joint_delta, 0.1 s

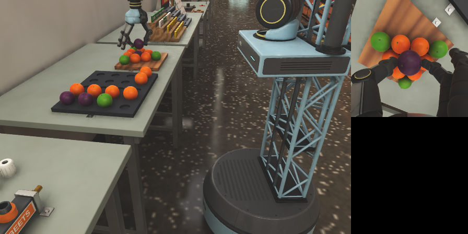R joints 37 40 6 97 -5 44 -54, 652 -379 940, 1 0 -100, 91 42 0, 50, tips 0 -38 176, 30 95 176, 0 35 178, -30 99 175. Torso joints 519. Camera 448 1068 1318, 1 -86 -51, -100 0 -2

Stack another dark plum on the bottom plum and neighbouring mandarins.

R498515498502498481502485t500505499i500500500m500491498r500500500
